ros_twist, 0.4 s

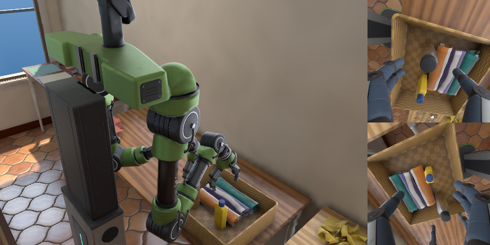R 396 -176 1067, 1 0 -100, -97 26 -1, 99, tips 0 -59 146, 12 58 147, -12 58 147. L 389 0 1013, 0 0 -100, 99 15 0, 98, tips 0 58 145, 12 -57 147, -12 -57 147. Base. Camera -410 -828 1920, 58 66 -48, 76 -65 1

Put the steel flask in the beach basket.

right_twist: {linear: {x: -0.005, y: -0.013, z: 0.041}, angular: {x: -0.01, y: -0.06, z: -0.14}}
right_gripper: {position: 0.100}
right_thumb: {thumb_x: 0.000, thumb_y: 0.000, thumb_z: 0.000}
right_index: {index_x: 0.000, index_y: 0.000, index_z: 0.000}
right_middle: {middle_x: 0.000, middle_y: 0.000, middle_z: 0.000}
left_twist: {linear: {x: -0.002, y: 0.051, z: 0.105}, angular: {x: 0.01, y: -0.04, z: 0.13}}
left_gripper: {position: 0.098}
left_thumb: {thumb_x: 0.000, thumb_y: 0.000, thumb_z: 0.000}
left_index: {index_x: 0.000, index_y: 0.000, index_z: 0.000}
left_middle: {middle_x: 0.000, middle_y: 0.000, middle_z: 0.000}
cmd_vel: {linear: {x: 0.000, y: 0.000}, angular: {z: 0.000}}
